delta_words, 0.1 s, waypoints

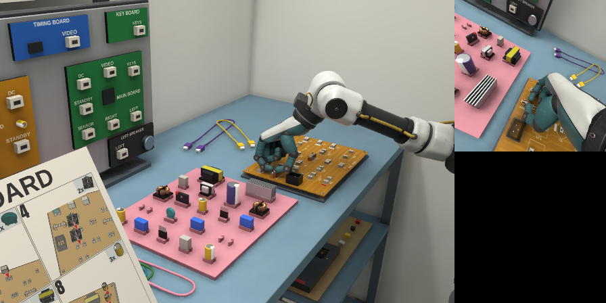R 119 470 968, -5 96 -28, -85 11 52, 1, tips 19 33 107, 19 53 107, 7 44 65, -10 42 58, -21 41 53. Base. Camera 489, 1 40 92, 100 -3 0

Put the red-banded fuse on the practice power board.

R right 1 up 1 near 1 cw 1 open 3t500498499i500500500m500500501r499500500l500500501 B500500500
